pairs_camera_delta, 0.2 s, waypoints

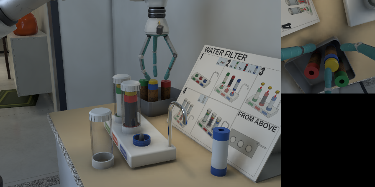R 57 -63 1081, 1 96 29, -90 -11 42, 56, tips 0 -34 199, 30 17 199, -30 17 199. Base. Camera 409, -1 -96 -29

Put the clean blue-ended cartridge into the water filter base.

position x=+20 y=+10 z=-60 rotation rx=+0.0 ry=+0.4 rz=+0.2 grip=+1 thumb thumb_x=+0 thumb_y=+0 thumb_z=+0 index index_x=+0 index_y=+0 index_z=+0 middle middle_x=+0 middle_y=+0 middle_z=+0 | base forward=+0 left=+0 turn_left=+0.0
